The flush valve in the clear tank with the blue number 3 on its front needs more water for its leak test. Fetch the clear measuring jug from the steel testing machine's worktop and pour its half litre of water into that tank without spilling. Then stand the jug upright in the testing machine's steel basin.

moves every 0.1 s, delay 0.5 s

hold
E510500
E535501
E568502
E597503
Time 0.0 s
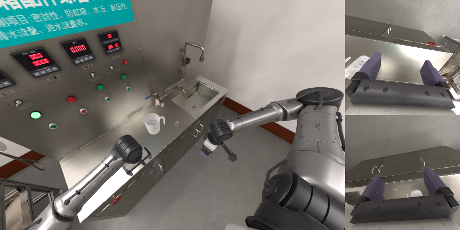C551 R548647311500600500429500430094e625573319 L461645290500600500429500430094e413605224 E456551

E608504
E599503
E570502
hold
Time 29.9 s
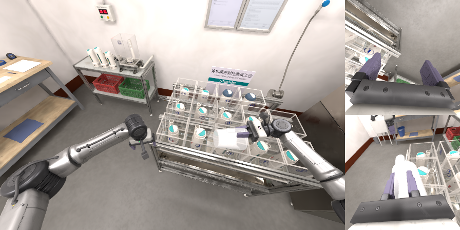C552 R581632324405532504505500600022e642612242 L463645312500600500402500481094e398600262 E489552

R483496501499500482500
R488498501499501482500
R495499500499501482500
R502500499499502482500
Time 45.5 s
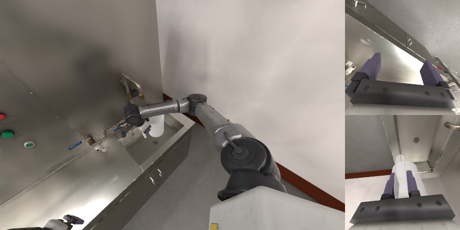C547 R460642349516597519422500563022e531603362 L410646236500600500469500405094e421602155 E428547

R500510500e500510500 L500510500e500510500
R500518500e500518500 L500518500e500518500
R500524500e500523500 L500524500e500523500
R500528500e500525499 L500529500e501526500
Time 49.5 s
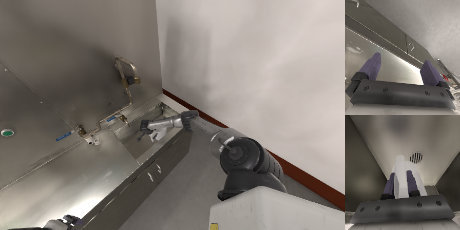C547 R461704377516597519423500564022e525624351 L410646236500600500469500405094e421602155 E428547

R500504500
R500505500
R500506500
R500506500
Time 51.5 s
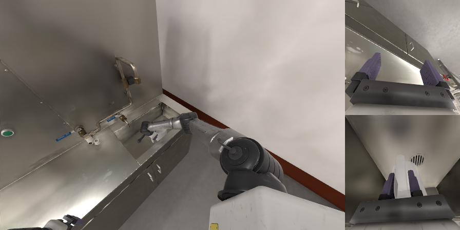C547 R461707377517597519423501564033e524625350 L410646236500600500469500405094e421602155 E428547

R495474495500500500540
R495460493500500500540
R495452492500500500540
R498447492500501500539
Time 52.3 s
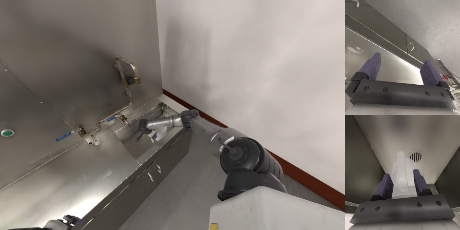C547 R459697375517597519423501564055e526622353 L410646236500600500469500405094e421602155 E428547

R505470453
R505472453
R506473455
R505478462
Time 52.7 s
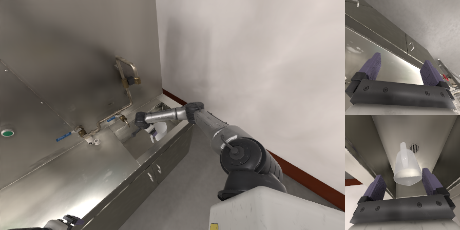C547 R460676370516597520423500564091e532613358 L410646236500600500469500405094e421602155 E428547

R503483471
R502491484
hold
hold
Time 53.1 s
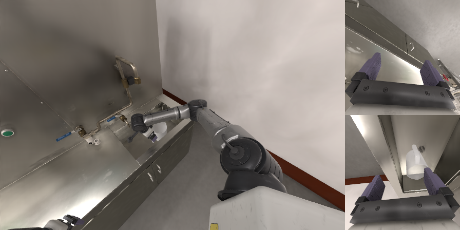C547 R462663352517597520423500564094e534611360 L410646236500600500469500405094e421602155 E428547

hold
hold
hold
hold
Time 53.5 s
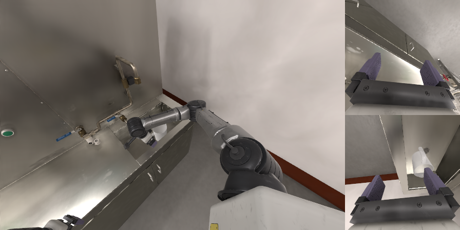C547 R464655339517597519423500564094e532611359 L410646236500600500469500405094e421602155 E428547

hold
hold
hold
hold
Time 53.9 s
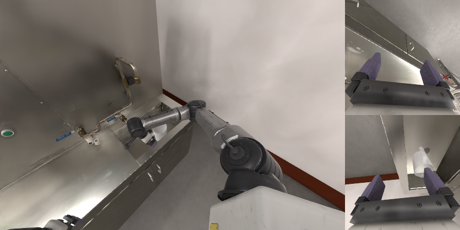C547 R464655339517597519423501564094e532611359 L410646236500600500469500405094e421602155 E428547

hold
hold
hold
hold
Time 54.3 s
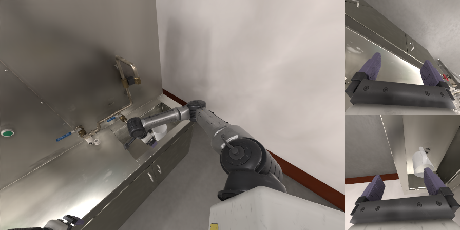C547 R464655339517597519423501564094e532611359 L410646236500600500469500405094e421602155 E428547

hold
hold
hold
hold
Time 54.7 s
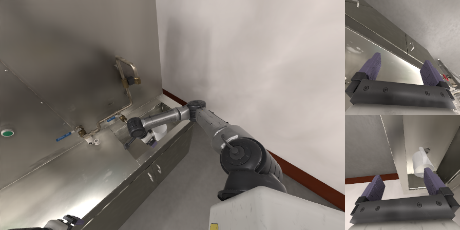C547 R464655339517597519423501564094e532611359 L410646236500600500469500405094e421602155 E428547

hold
hold
hold
hold
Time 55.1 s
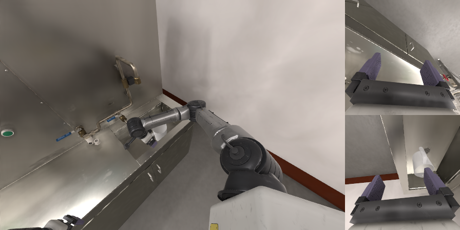C547 R464655339517597519423501564094e532611359 L410646236500600500469500405094e421602155 E428547

done
